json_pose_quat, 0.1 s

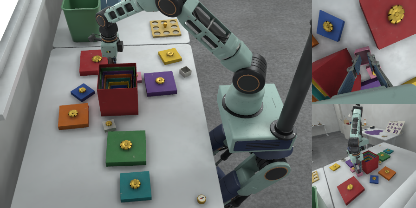R 521 -294 852, 0 0 -100, -12 -99 0, 26. Base. Camera 390 899 1857, -3 -70 -71, -100 5 0
{"arm": {"position": [0.521, -0.294, 0.852], "rotation": [0.000, 0.998, -0.059, -0.002], "gripper": 0.026}, "base": [0.000, 0.000, 0.000]}

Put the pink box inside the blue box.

{"arm": {"position": [0.521, -0.294, 0.867], "rotation": [0.001, 0.998, -0.059, -0.001], "gripper": 0.027}}
